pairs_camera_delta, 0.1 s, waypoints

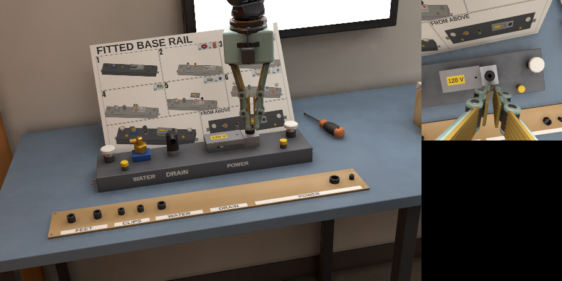R 108 -55 1318, 8 90 44, 99 -2 -13, 7. Base. Camera 677, -6 -89 -45

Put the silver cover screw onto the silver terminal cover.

position x=-34 y=-3 z=+17 rotation rx=-1.1 ry=-19.5 rz=-8.8 grip=-7 | base forward=+0 left=+0 turn_left=+0.0
